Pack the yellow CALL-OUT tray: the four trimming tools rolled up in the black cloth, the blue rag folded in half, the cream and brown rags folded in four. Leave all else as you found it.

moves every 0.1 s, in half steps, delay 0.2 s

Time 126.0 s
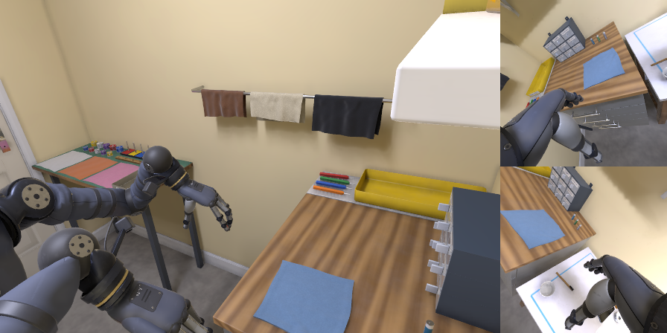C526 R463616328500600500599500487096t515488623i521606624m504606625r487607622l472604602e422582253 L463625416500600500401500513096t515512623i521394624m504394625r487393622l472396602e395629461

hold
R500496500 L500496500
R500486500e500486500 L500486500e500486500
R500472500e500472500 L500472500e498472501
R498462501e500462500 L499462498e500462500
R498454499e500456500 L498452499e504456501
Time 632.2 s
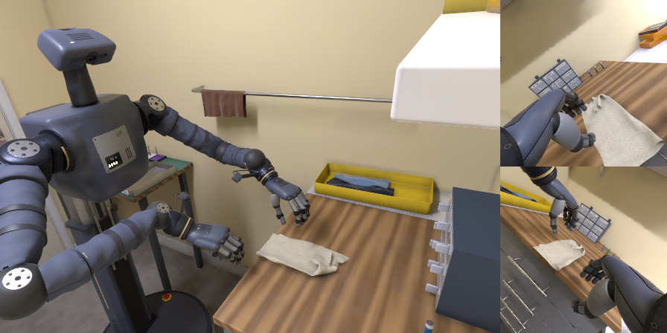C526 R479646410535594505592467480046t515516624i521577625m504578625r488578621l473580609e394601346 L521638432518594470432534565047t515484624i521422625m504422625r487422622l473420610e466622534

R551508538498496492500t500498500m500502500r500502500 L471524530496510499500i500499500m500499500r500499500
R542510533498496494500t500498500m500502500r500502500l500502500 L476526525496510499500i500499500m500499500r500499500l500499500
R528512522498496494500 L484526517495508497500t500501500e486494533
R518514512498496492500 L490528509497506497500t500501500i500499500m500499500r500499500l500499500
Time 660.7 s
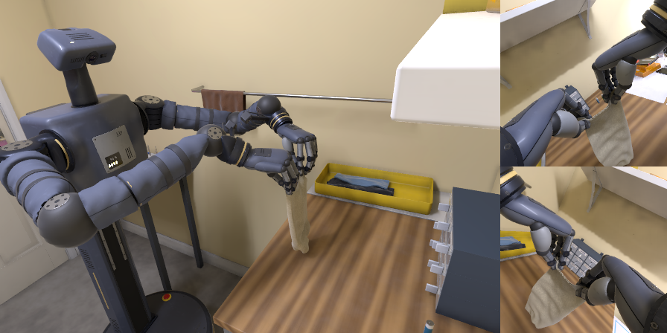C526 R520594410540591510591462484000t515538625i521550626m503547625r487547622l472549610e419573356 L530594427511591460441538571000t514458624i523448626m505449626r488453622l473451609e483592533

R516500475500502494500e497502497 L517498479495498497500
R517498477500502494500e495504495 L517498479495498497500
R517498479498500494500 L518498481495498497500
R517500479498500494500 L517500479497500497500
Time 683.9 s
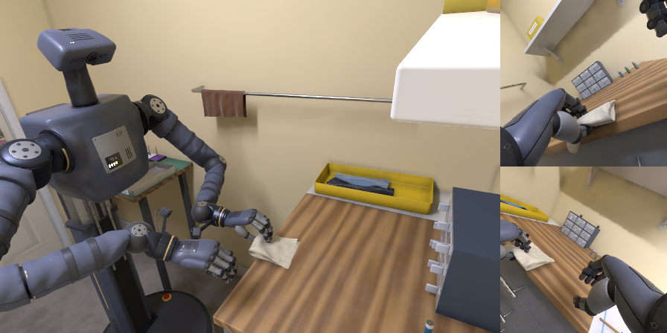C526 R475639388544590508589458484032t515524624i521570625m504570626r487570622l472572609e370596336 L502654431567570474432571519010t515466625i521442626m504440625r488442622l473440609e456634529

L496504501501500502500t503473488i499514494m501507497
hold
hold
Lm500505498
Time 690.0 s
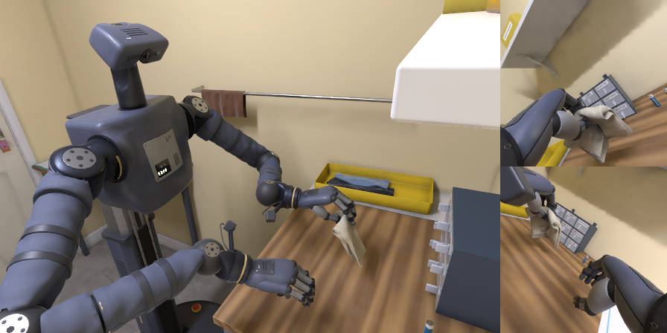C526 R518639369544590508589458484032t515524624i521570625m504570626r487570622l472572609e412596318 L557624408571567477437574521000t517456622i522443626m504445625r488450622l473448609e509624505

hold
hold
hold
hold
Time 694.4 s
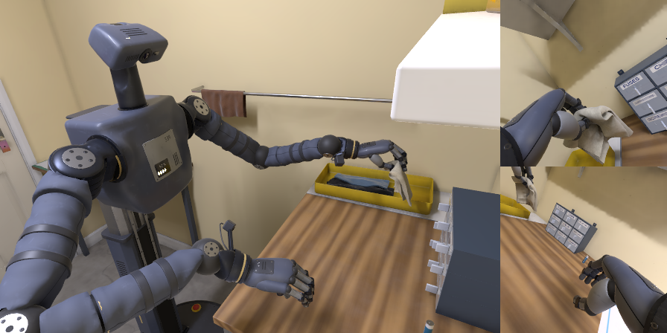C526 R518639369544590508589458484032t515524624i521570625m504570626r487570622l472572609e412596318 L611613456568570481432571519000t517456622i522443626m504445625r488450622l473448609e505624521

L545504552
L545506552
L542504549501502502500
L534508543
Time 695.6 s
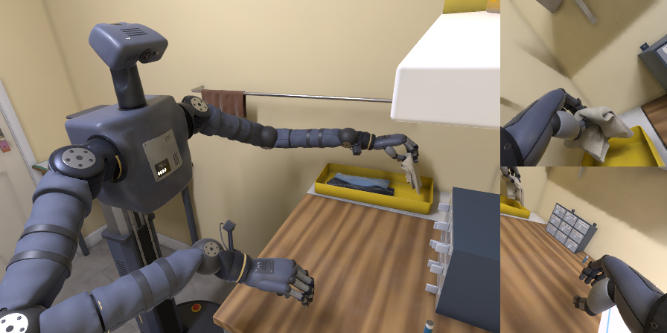C526 R518639369544590508589458484032t515524624i521570625m504570626r487570622l472572609e412596318 L632620481566572477432570523000t516456622i522443626m504445625r488450622l473448609e512608532

L498500501
hold
hold
hold
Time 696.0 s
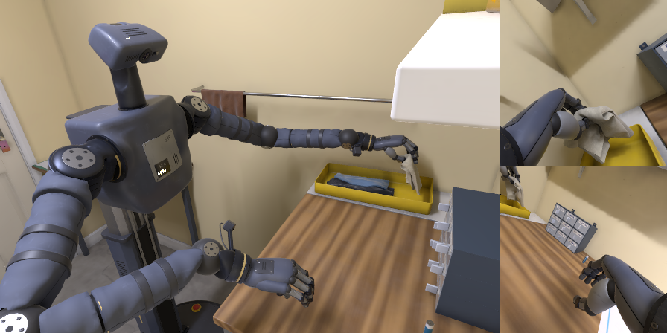C526 R518639369544590508589458484032t515524624i521570625m504570626r487570622l472572609e412596318 L632621481566572477432570523000t516456622i522443626m504445625r488450622l473448609e512608532

hold
hold
hold
hold
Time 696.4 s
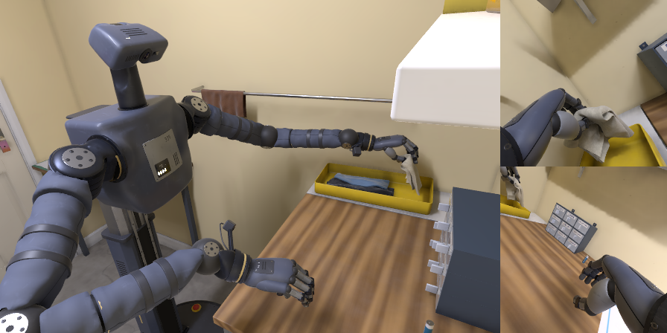C526 R518639369544590508589458484032t515524624i521570625m504570626r487570622l472572609e412596318 L632621481566572477432570523000t516456622i522443626m504445625r488450622l473448609e512608532

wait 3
Le498508494
Le495522483
Le493530475
Le494530470
Le494530469
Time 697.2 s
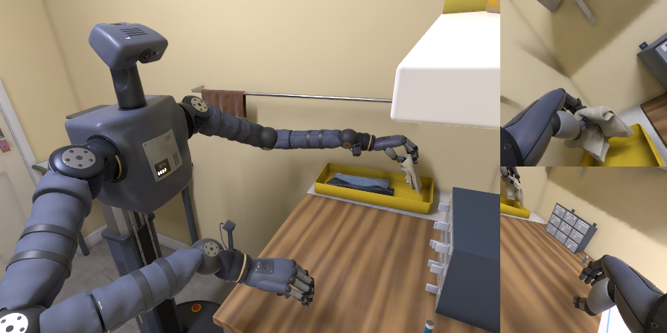C526 R518639369544590508589458484032t515524624i521570625m504570626r487570622l472572609e412596318 L632621482566572477432569523000t516456622i522443626m504445625r488450622l473448609e511610531

Le495532464
Le493532458
Le495528458
Le497516472
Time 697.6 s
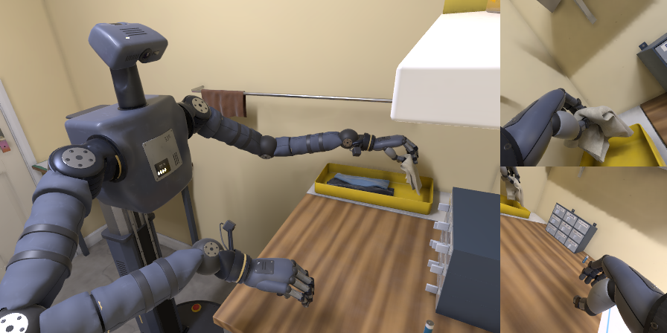C526 R518639369544590508589458484032t515524624i521570625m504570626r487570622l472572609e412596318 L632621481566572477432569523000t516456622i522443626m504445625r488450622l473448609e510617524

L500500500
hold
hold
hold
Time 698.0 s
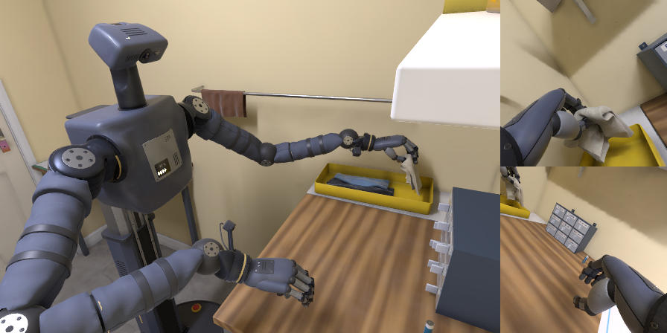C526 R518639369544590508589458484032t515524624i521570625m504570626r487570622l472572609e412596318 L632621481566572477432569524000t516456622i522443626m504445625r488450622l473448609e509620518

L499502498
L503510497500502500500
L506518498500504500500
L506522500500504500500
L502524499500504500500
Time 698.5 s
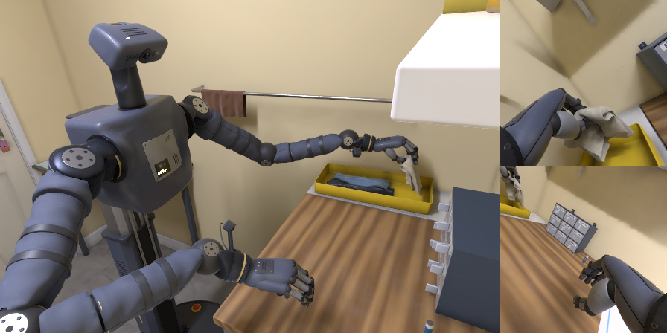C526 R518639369544590508589458484032t515524624i521570625m504570626r487570622l472572609e412596318 L632622481566572477432569524000t516456622i522443626m504445625r488450622l473448609e509620518

L500522500500504500500
L501522502
L499520502501502502500
L495522503
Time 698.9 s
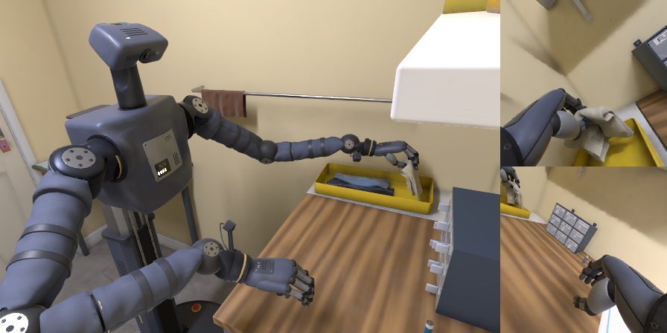C526 R518639369544590508589458484032t515524624i521570625m504570626r487570622l472572609e412596318 L633627481565572475433569526000t516456622i522443626m504445625r488450622l473448609e510619520

L493522506501502502500
L491520506501504502500
L495510505
hold
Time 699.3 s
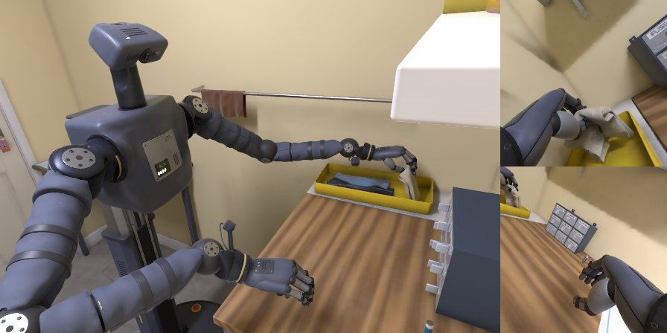C526 R518639369544590508589458484032t515524624i521570625m504570626r487570622l472572609e412596318 L632632482563573474432568527000t516456622i522443626m504445625r488450622l473448609e509619522

hold
L499500498
hold
L498500501
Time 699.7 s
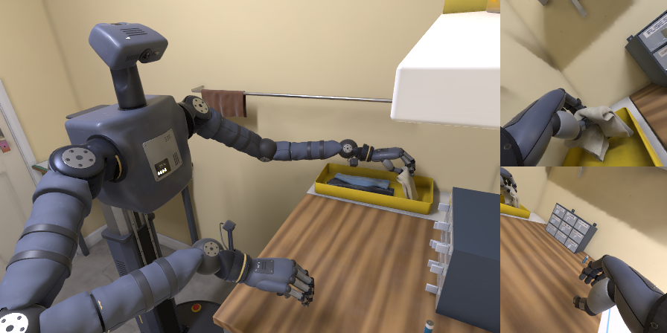C526 R518639369544590508589458484032t515524624i521570625m504570626r487570622l472572609e412596318 L632633482563573474432568528000t516456622i522443626m504445625r488450622l473448609e509618523

L493502506501500502500
L488504509503500503500
L486506510503500505500
L486508510502500506500
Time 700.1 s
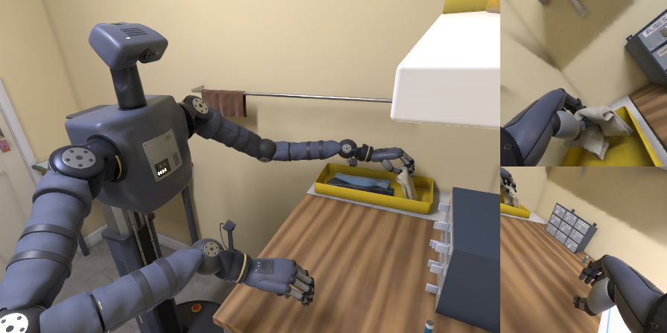C526 R518639369544590508589458484032t515524624i521570625m504570626r487570622l472572609e412596318 L631634483562574474432567528000t516456622i522443626m504445625r488450622l473448609e509619524

L488508509502500506500
L488508509502500506500
L487508507502500506500
L488510509503500505500
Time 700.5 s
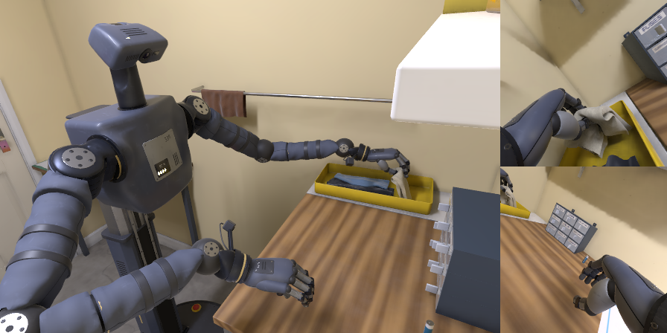C526 R518639369544590508589458484032t515524624i521570625m504570626r487570622l472572609e412596318 L628636485559577475429564529000t516456622i522443626m504445625r488450622l473448609e507620526

L488510509503500505500
L489510507502500506500
L489510507502500506500
L490512509503500505500
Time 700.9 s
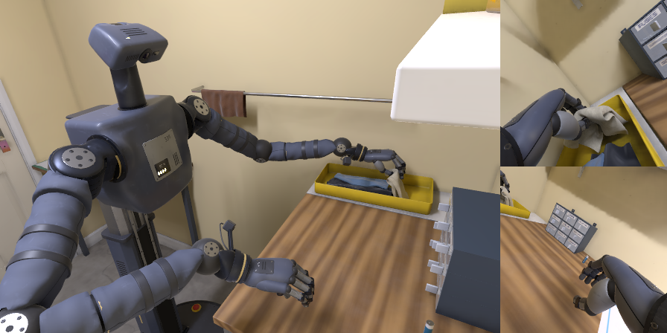C526 R518639369544590508589458484032t515524624i521570625m504570626r487570622l472572609e412596318 L625638487556580477426560531000t516456622i522443626m504445625r488450622l473448609e505621528

L490512509503500505500
L491512506502500506500
L495508503
hold
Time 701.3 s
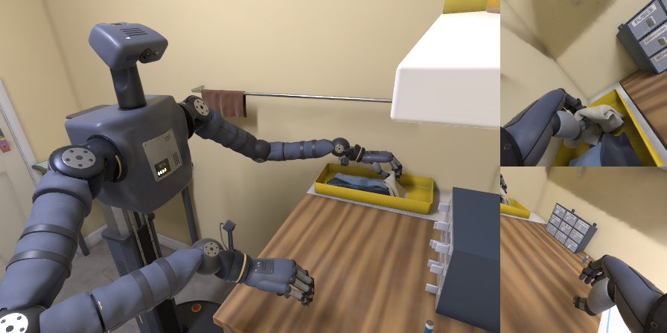C526 R518639369544590508589458484032t515524624i521570625m504570626r487570622l472572609e412596318 L623641489552582478424557532000t516456622i522443626m504445625r488450622l473448609e504621529

hold
hold
L493500504502500501500
L487502507507500502500
L486502510507500502500
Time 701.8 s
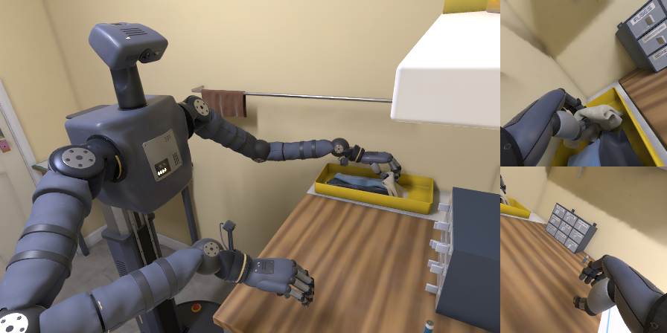C526 R518639369544590508589458484032t515524624i521570625m504570626r487570622l472572609e412596318 L622642489552583479423556532000t516456622i522443626m504445625r488450622l473448609e503621530

L487504507507500502500
L489504505507500502500
L487506505507500504500
L487506507507500504500
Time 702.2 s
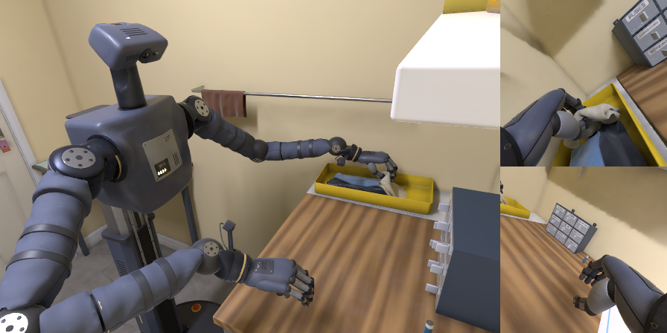C526 R518639369544590508589458484032t515524624i521570625m504570626r487570622l472572609e412596318 L619642491550585483422553535000t516456622i522443626m504445625r488450622l473448609e501622532

L487506507509500504500
L488510503509500504500
L492512500507498504500
L493514498
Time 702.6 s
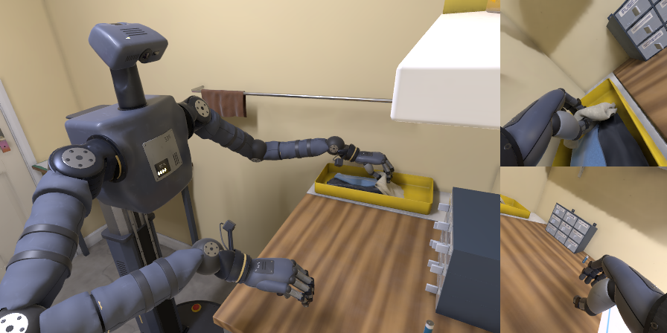C526 R518639369544590508589458484032t515524624i521570625m504570626r487570622l472572609e412596318 L616644493548587489421548538000t516456622i522443626m504445625r488450622l473448609e500622533

L496512499501500504500
L498508501
L500502500
hold
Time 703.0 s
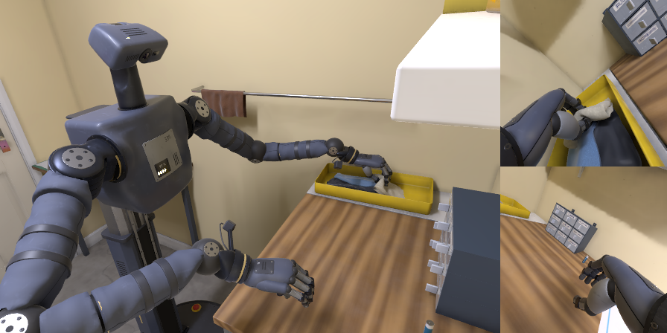C526 R518639369544590508589458484032t515524624i521570625m504570626r487570622l472572609e412596318 L615647492545589491419545538000t516456622i522443626m504445625r488450622l473448609e499623533

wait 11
L502500499t502481491i498516494
L504498499t500491496i498510496m500502499r500496500l499496500
L503496497t499504501i498502499m500498500r500493500l499494500
L503496497t499510502i499498499m500495500r500492500l500493500
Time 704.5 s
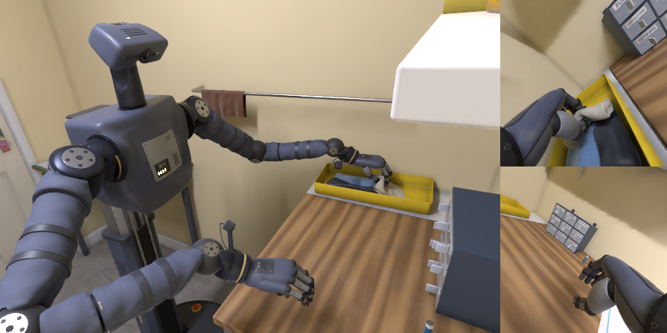C526 R518639369544590508589458484032t515524624i521570625m504570626r487570622l472572609e412596318 L615647492545589491419545538000t516456622i522443626m504445625r488450622l473448609e500623533

L503498497t499513502i500495499m500493500r500492500l500493500
L504498499i500495500m500495501r500495500l500494500
L504496499t500506501i500495501m500496501r500495500l500494500
L504496499t500504500i500496500m500496500r500495500l500494500
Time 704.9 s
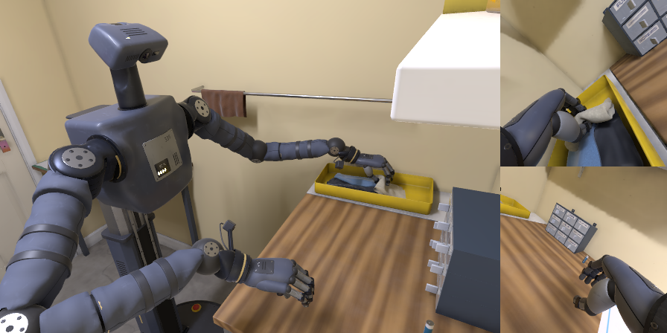C526 R518639369544590508589458484032t515524624i521570625m504570626r487570622l472572609e412596318 L616646492545589491419545538009t515464624i521441625m504440625r488441622l472440609e501623532

L503498497t500503500i500496500
L503498497r500497500l500497500
L503498497t500503500i500497500m500497500r500496500l500497500
L502498499499500498500t500504500i500497500m500496500l500497500
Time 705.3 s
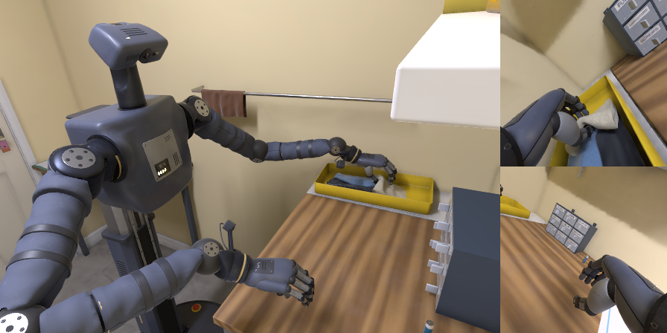C526 R518639369544590508589458484032t515524624i521570625m504570626r487570622l472572609e412596318 L617646491545589491419545538021t515471624i521435625m504435625r488435622l472433609e501622531

L493498504497500495500
L482496511494500493500i500498500r500498500l500498500
L477496514494502491500r500499500e472516518
L477496514493502489500t500501500i500499500m500499500r500499500l500498500e470516518
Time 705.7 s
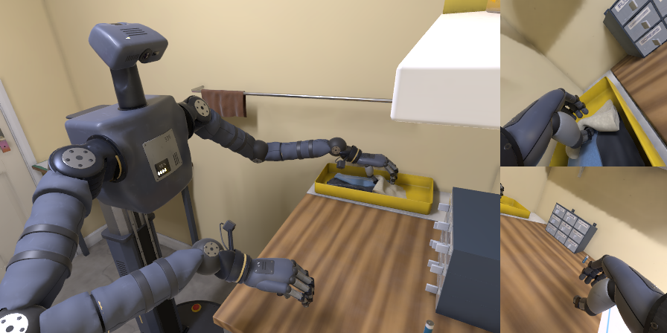C526 R518639369544590508589458484032t515524624i521570625m504570626r487570622l472572609e412596318 L617645491547588490420547538029t515475624i521432625m504431625r488431622l473429609e501623532

L478498512494500491500i500499500e473510522
L478496510494500493500e475506523
L478494510e476506519
L478492510
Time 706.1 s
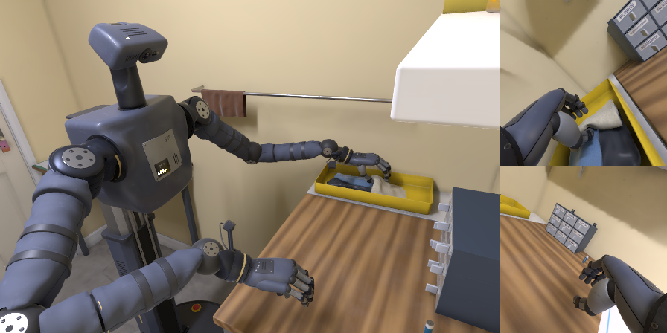C526 R518639369544590508589458484032t515524624i521570625m504570626r487570622l472572609e412596318 L612644494552584486424554536031t515476624i521430625m504430625r488430622l473427609e494626536

L478490510
L479490507
L481490505
L485488504
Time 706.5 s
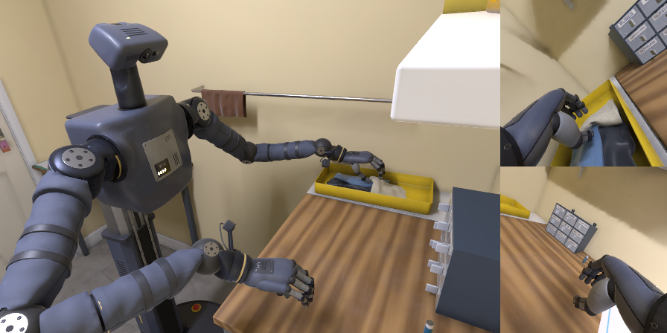C526 R518639369544590508589458484032t515524624i521570625m504570626r487570622l472572609e412596318 L607643496554583484425556535031t515476624i521430625m504430625r488430622l473427609e490627540

L486484502
L485482500
L485482498
L487478497
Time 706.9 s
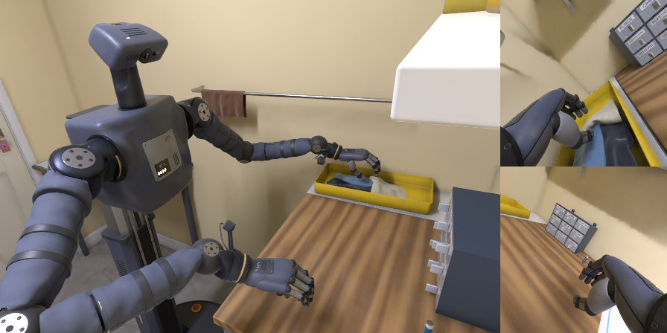C526 R518639369544590508589458484032t515524624i521570625m504570626r487570622l472572609e412596318 L604640497554583484425556535031t515476624i521430625m504430625r488430622l473427609e487627542

L488476495
L492476494
L495486495
hold
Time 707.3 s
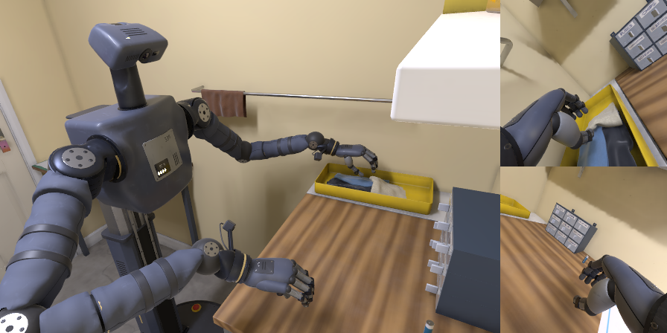C526 R518639369544590508589458484032t515524624i521570625m504570626r487570622l472572609e412596318 L601635496554583484425555535031t515476624i521430625m504430625r488430622l473427609e486627543

L500500500
hold
hold
hold
R501492504500504500500 L476486479499502502500
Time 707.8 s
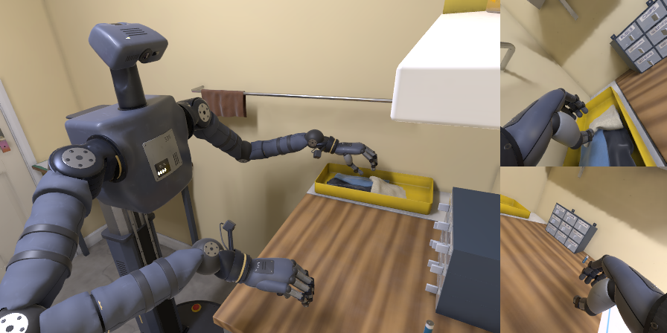C526 R518639369544590508589458484032t515524624i521570625m504570626r487570622l472572609e412596318 L600633496553583484425555535031t515476624i521430625m504430625r488430622l473427609e486627543

R504486507501508502500 L454472460495502505500
R504484507501508502500 L446468452496502507500
R506484507501508502500 L446470450496502509500
R506482509501508502500 L450472449496502509500
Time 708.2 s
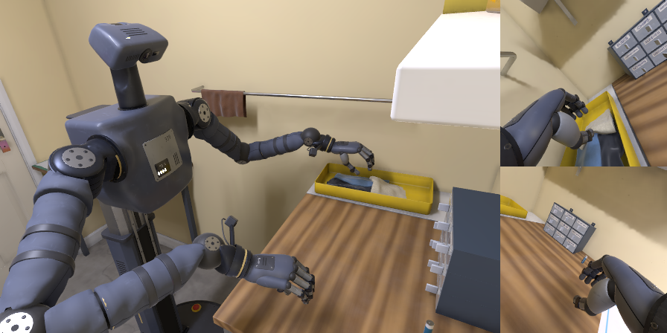C526 R518637370543590506589459481032t515524624i521570625m504570626r487570622l472572609e414596318 L594630490551584482423554535031t515476624i521430625m504430625r488430622l473427609e484628543

R506482509501508502500 L451476447496502509500
R504484509501508502500 L454482444496504509500
R504484509501508502500 L456486441496504509500
R506484507501508502500 L458488441498502507500
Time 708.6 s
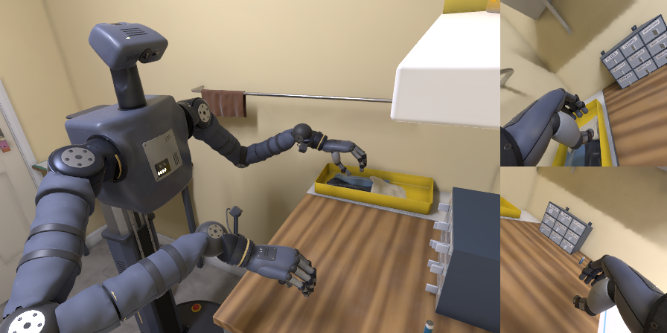C526 R519633372542590504588460475032t515524624i521570625m504570626r487570622l472572609e418597319 L582624478545587479421550535031t515476624i521430625m504430625r488430622l473427609e484631540

R506484507501508502500 L459492438498502507500
R506484509501510502500 L461492438498502507500
R506484509501508502500 L461492438500504508500
R506482509501508504500 L461492438500504508500
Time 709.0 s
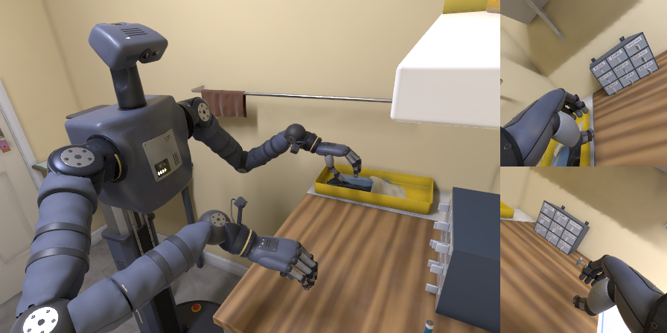C526 R520630373541591502587461469032t515524624i521570625m504570626r487570622l472572609e422597320 L573622465540589476419546535031t515476624i521430625m504430625r488430622l473427609e485634533

R504482509501508504500 L459492438500502506500
R504484507501508502500 L459494436498502507500
R504484509501508502500 L460494434498504507500
R506484509501508502500e529492509 L460496434500504506500
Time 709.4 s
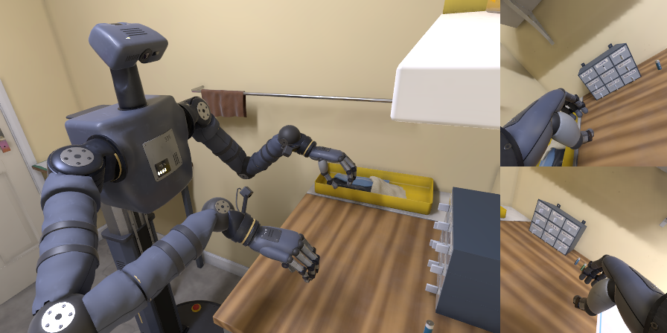C526 R522626375539592500586464464032t515524624i521570625m504570626r487570622l472572609e428597322 L564620451535590475417542536031t515476624i521430625m504430625r488430622l473427609e488636524

R506484509501508502500 L460496434500502506500
R506484507501508502500 L460496434500502508500
R506482509501508502500 L460496432500502508500
R506482509499510502500 L460498432498504507500
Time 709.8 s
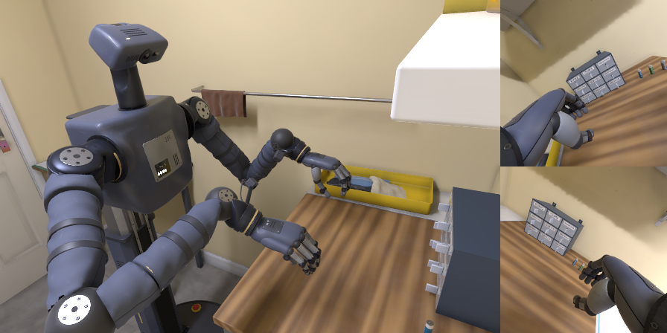C526 R523623377538593498584465458032t515524624i521570625m504570626r487570622l472572609e433596323 L555620436530592474416538538031t515476624i521430625m504430625r488430622l473427609e491639512

R504484507501508502500 L463498437498504507500
R503490505 L478500462
R501496502500502500500 L491500488
R500500500
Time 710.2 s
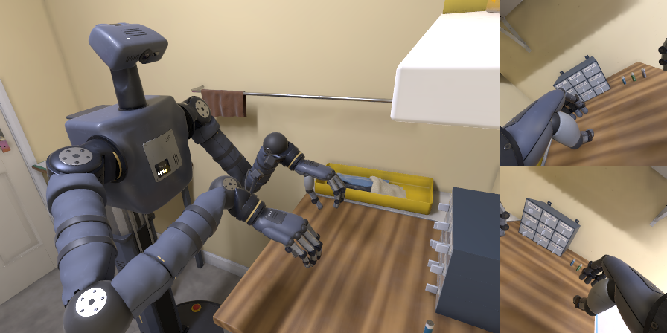C526 R524619378536593497582466453032t515524624i521570625m504570626r487570622l472572609e439596326 L547619422524593473415534539031t515476624i521430625m504430625r488430622l473427609e492639499

hold
hold
hold
R500496500e500492500 L500494500e499494498
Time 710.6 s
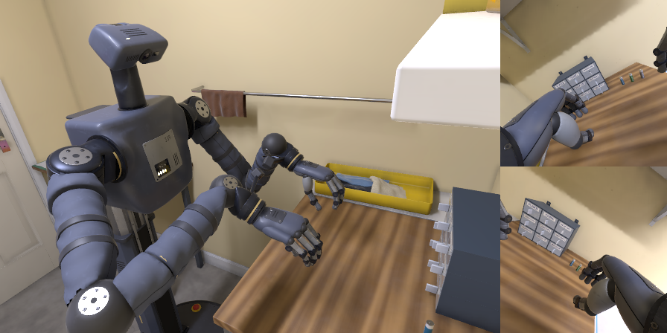C526 R524619378536593496581466453032t515524624i521570625m504570626r487570622l472572609e440596326 L546619422524593473414534539031t515476624i521430625m504430625r488430622l473427609e492639498

R500482500e500480500 L500480500e499482498
R498464501e500466500 L500466500e499466498
R498454501e500458500 L500454500e501458498
R500452500e500456500 L500452500e503456497
R500456500e500458500 L498456501e502458499
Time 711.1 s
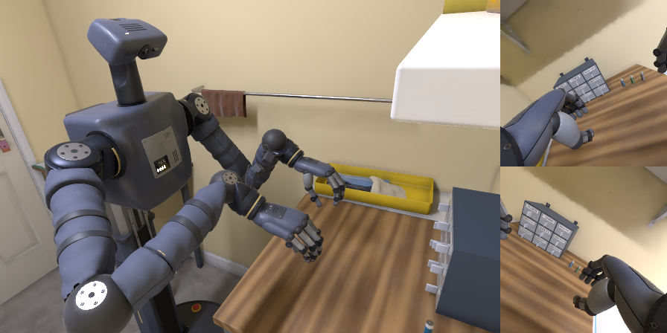C526 R524615378536593496581466453032t515524624i521570625m504570626r487570622l472572609e440591326 L546615422524593473415534539031t515476624i521430625m504430625r488430622l473427609e492635498

R500468500e498462501 L500468500e495462503
R500486500 L500486500e495478503
R500498500
hold
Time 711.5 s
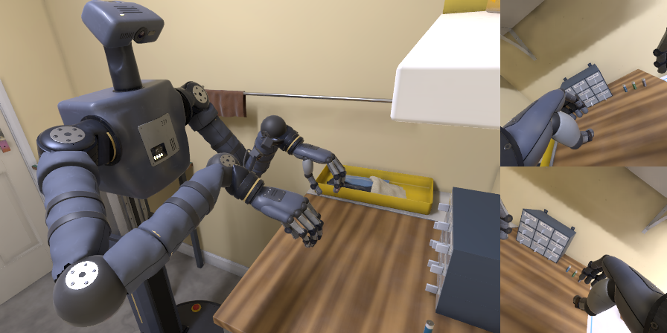C526 R524606378537593496581466453032t515524624i521570625m504570626r487570622l472572609e440582326 L546606422524593473415534539031t515476624i521430625m504430625r488430622l473427609e492626497

hold
hold
hold
B500500506
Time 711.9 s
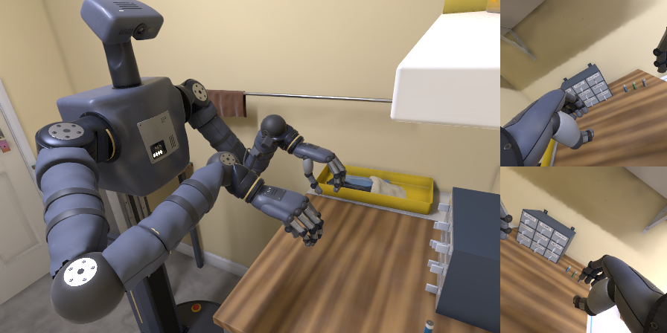C526 R524606378536593496581466453032t515524624i521570625m504570626r487570622l472572609e440582326 L546606422524593473414534539031t515476624i521430625m504430625r488430622l473427609e492626498

B500500516
B500500530
R501500504 L501500504 B500500542
L502500506 B500500552
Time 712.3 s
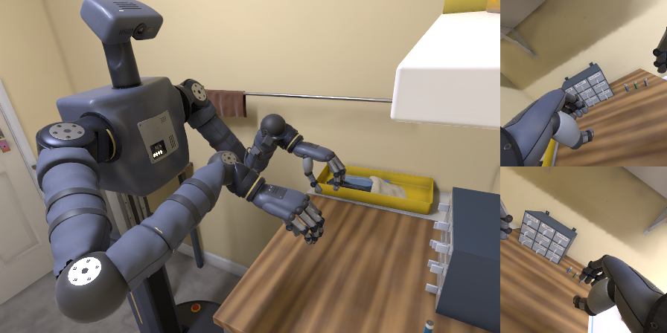C526 R525605380537593497582466454032t515524624i521570625m504570626r487570622l472572609e442582327 L547605424525593473414534538031t515476624i521430625m504430625r488430622l473427609e491626499

R501500504 L502500506500498500500 B500500560
B500500567
R501498502 B500500572
B500500575
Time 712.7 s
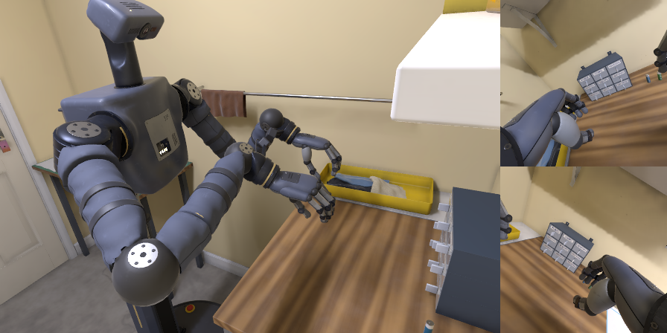C526 R535606399537593503588466467032t515524624i521570625m504570626r487570622l472572609e461582334 L550606446529593477409534524031t515476624i521430625m504430625r488430622l473427609e483626512

B500500576
R499500502500498500500 B500500574
R498500501 B500500570
B500500565
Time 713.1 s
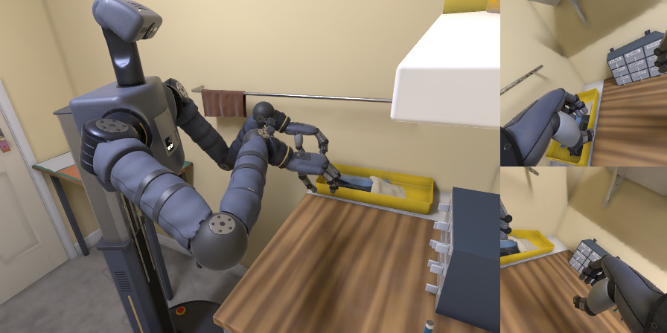C526 R544605430535593511593466488032t515524624i521570625m504570626r487570622l472572609e487582349 L548606478533593485406534502031t515476624i521430625m504430625r488430622l473427609e468626527

B500500557
B500500547
B500500536
R501500496 B500500524
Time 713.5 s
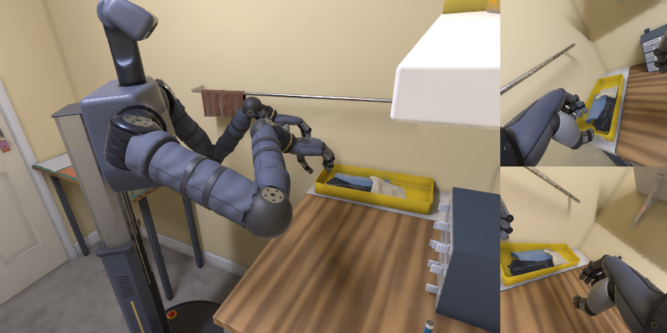C526 R546606457532593518594466508032t515524624i521570625m504570626r487570622l472572609e506582366 L540605506536593491407534483031t515476624i521430625m504430625r488430622l473427609e452626537

R501500496500502500500 L501500496 B500500512
R500498494 L500500494500502500500 B499500506
L501498496 B498500511
B496500522
